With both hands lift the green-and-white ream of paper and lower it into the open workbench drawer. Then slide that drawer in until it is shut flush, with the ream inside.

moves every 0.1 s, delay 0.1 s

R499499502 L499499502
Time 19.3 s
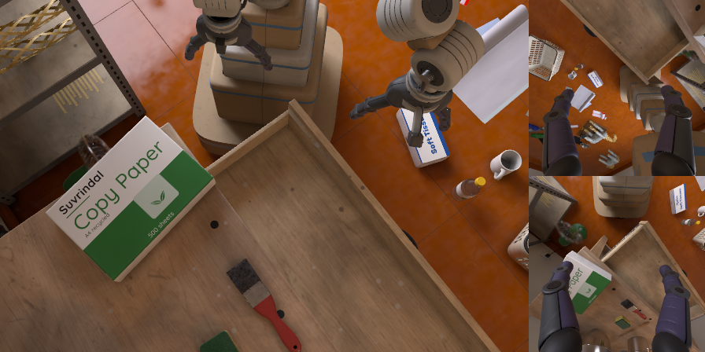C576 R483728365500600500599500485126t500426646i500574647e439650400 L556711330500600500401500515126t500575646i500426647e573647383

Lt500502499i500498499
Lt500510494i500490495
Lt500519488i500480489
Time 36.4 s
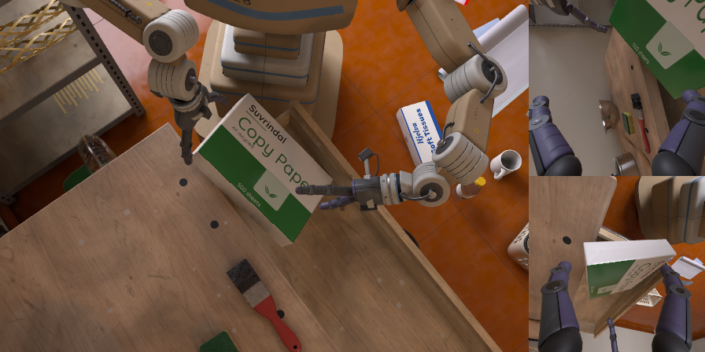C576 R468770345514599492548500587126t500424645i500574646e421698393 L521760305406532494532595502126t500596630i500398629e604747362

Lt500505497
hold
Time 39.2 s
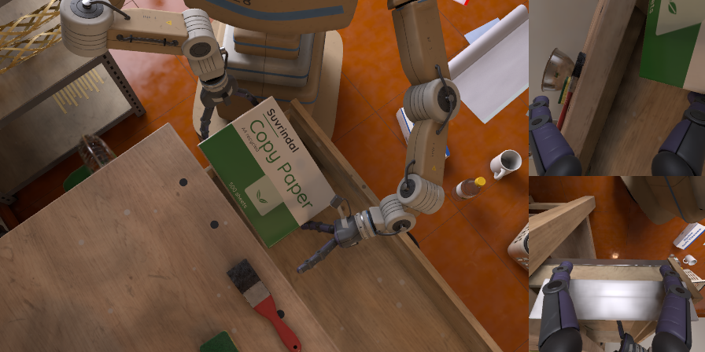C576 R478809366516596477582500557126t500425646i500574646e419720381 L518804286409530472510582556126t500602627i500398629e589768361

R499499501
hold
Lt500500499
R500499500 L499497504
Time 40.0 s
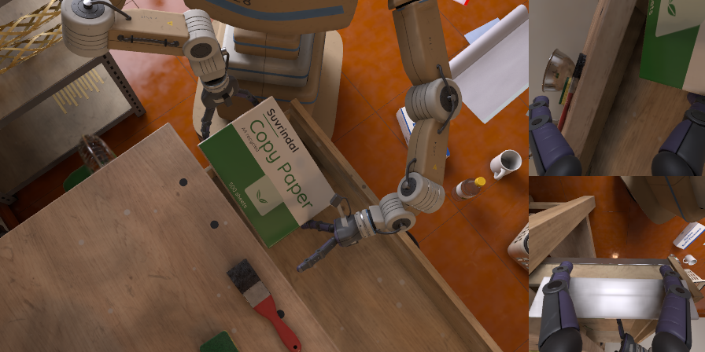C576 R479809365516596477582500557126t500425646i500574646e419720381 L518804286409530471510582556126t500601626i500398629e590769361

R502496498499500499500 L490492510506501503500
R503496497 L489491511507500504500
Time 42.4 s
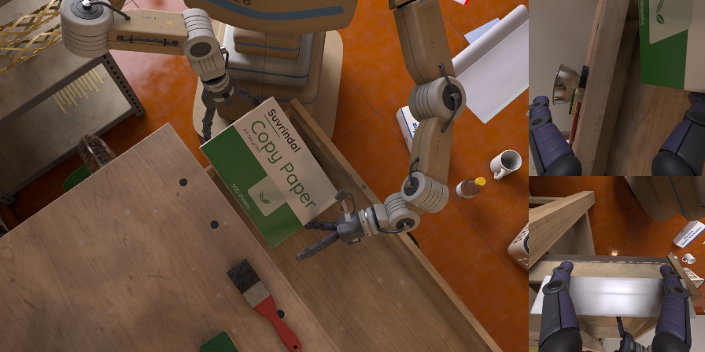C576 R480809365518595475581500558126t500426646i500575647e418721381 L518802289407528477516588544126t500602626i500398629e591767361

R502498498498500499500 L494498507503502501500
R502495498499500499500 L494497507503502502500
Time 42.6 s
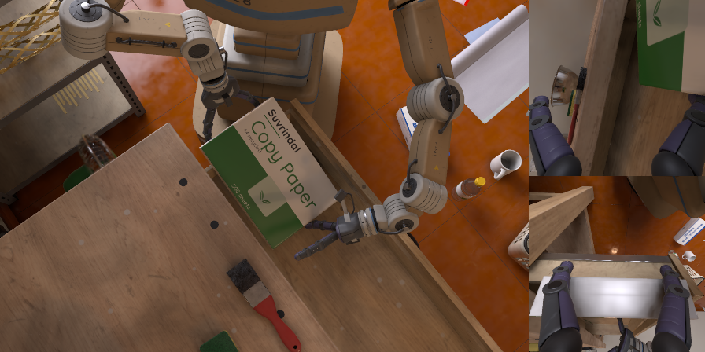C576 R480809364520594473581500559126t500426646i500575647e418721380 L518802289407528478516588544126t500602626i500398629e590766360

R502493497i500499500 L494496507503502502500
R503491496498501498500 L494496506502502502500
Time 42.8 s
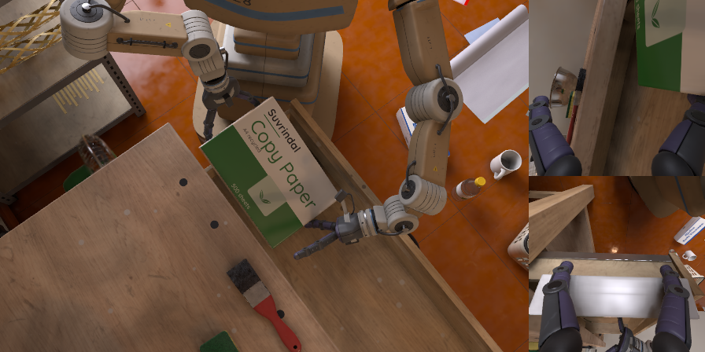C576 R480809364520594473581500559126t500426646i500574647e418721380 L518802290406528480517588544126t500601626i500398629e589765360

R505489494 L495496505501501502500
R506488493498501498500 L497496504501500502500
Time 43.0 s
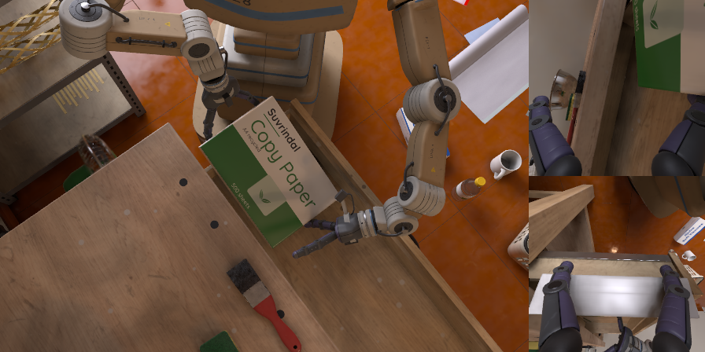C576 R480809364520594472581500559126t500426646i500574647e418721381 L517802290406528482518588543126t500601626i500398629e587764359

R506488492498501498500t500499499 L497496503502500501500
R506490492 L497496503502500502500
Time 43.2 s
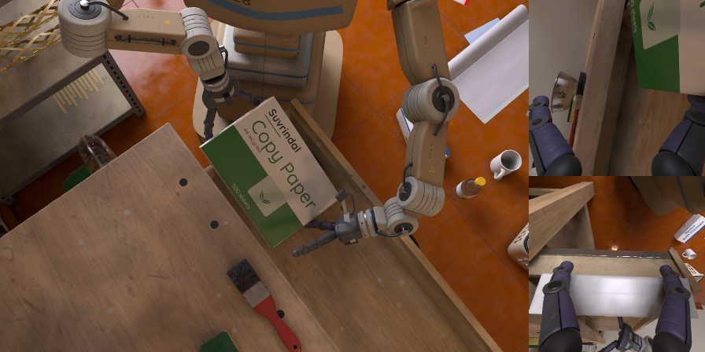C576 R481807363521594471581500559126t500426646i500574647e418720381 L518802290405528483518589541126t500601626i500398629e587763359

R505492494 L497496504502500502500
R504493495 L497497504
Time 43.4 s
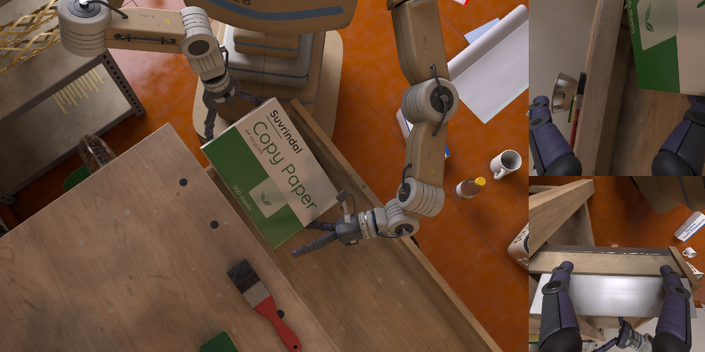C576 R482806362521593471581500559126t500426646i500574646e418720381 L518802290405528483519590540126t500601626i500398629e586763359

L496497504t500501500
R503495496i500499500
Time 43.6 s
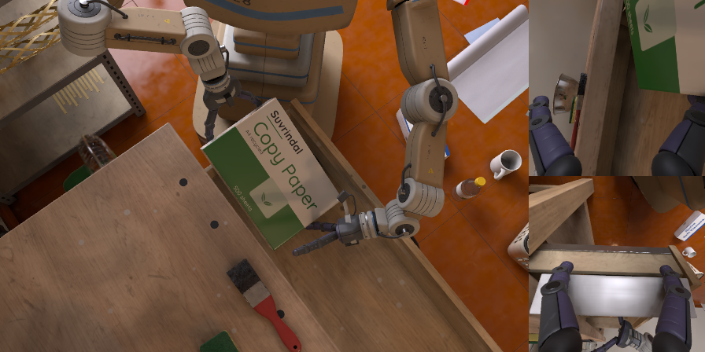C576 R482805362521593471581500559126t500426646i500574646e418719381 L518802290405527484519590539126t500601626i500398629e586762358

hold
hold
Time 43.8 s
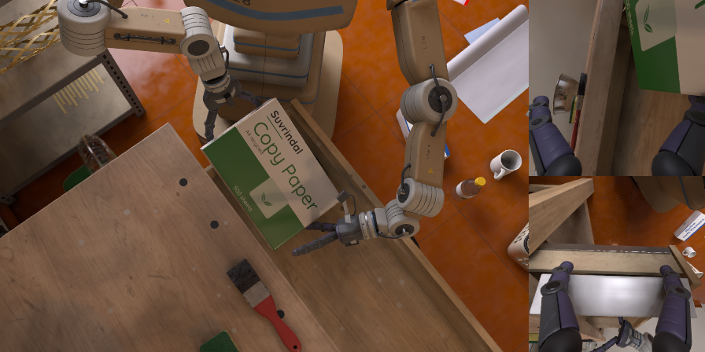C576 R482805362521593471581500559126t500426646i500574646e418719381 L518802290405527484519590539126t500602626i500398629e585762358

R505495494 L498498503503498502500t500499500
R506495492 L500497502502498502500
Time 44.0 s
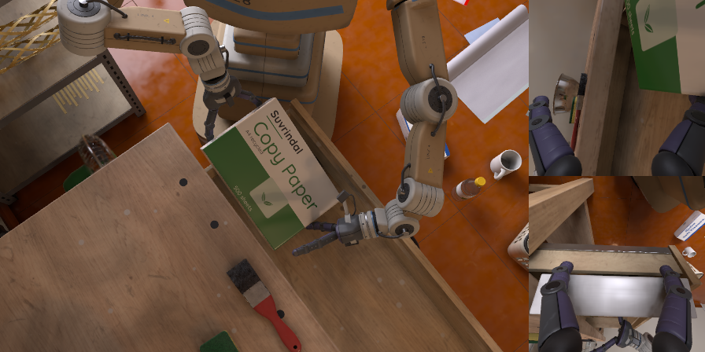C576 R482805362521593471581500559126t500426646i500574646e418719381 L518802290405527484519590539126t500603626i500398629e585762358

R509494488498501498500 L502497500500498501500t500498501
R512493484 L505496497498498501500
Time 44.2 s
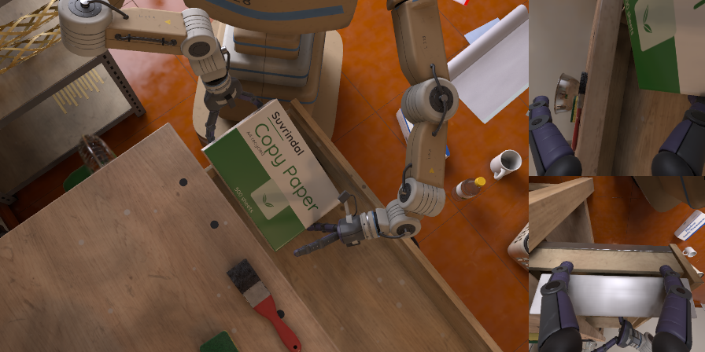C576 R483805360522593471580500559126t500426646i500574646e418720381 L519802289405527483519591537126t500602626i500398629e586762358

R514493482498501498500 L507496495497497502500
R515494480498501498500 L509496493497496502500
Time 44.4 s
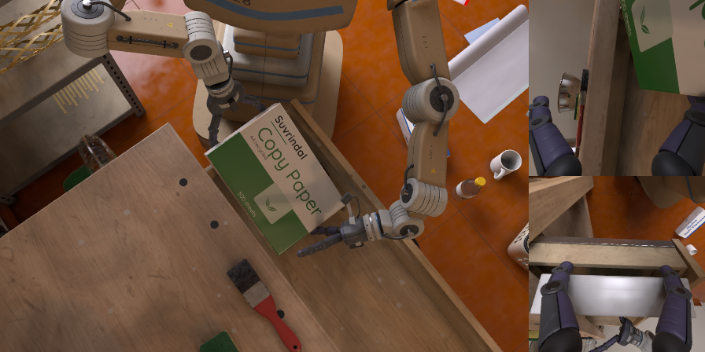C576 R484805358522593470580500559126t500426646i500574646e419720381 L520801288406527481520592534126t500601626i500398629e586762358

R516494478498501498500 L510496492497496502500
R517495478497501498500i500500501 L511496491497496502500
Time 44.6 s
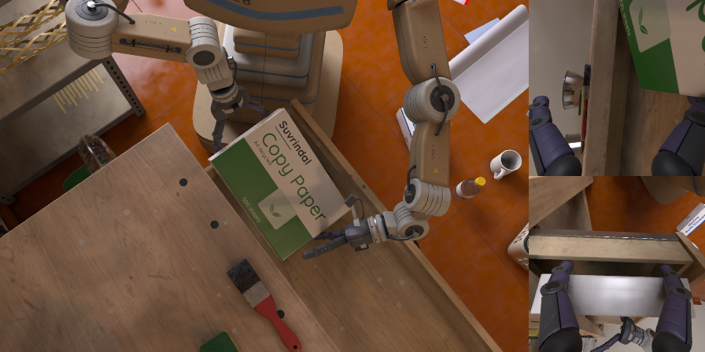C576 R487804354523592469580500560126t500426646i500574646e421721380 L524801285406526478519594529126t500601626i500398629e587762358

R517496478497501497500 L511496491497495503500
R516497479i500499501 L511496492496494503500
